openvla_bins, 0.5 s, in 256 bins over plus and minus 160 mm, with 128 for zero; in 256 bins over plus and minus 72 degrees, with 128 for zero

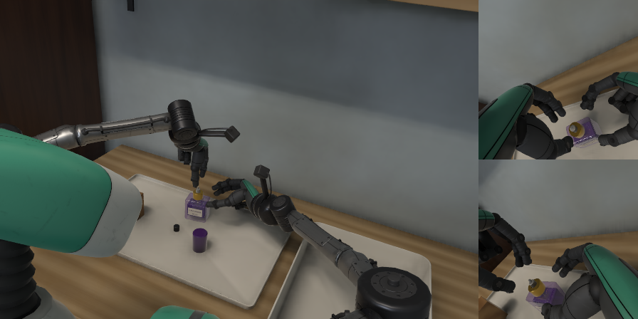R -62 95 975, -92 20 33, 21 -46 86, 49, tips 15 14 124, 24 77 126, 7 77 126, -10 43 58, -22 41 53. L -105 43 953, -9 87 48, -11 47 -88, 30, tips 17 -24 125, 24 -70 126, 6 -68 125, -10 -41 60, -22 -40 54. Base. Camera 638, 9 -87 -48

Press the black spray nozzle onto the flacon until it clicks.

183 100 101 128 129 129 133 128 129 128 127 129 128 128 129 128 128 126 131 128 127 131 107 148 109 130 107 117 69 128 128 128 128 128 128 128 127 128 128 128 130 128 128 130 128 128 128
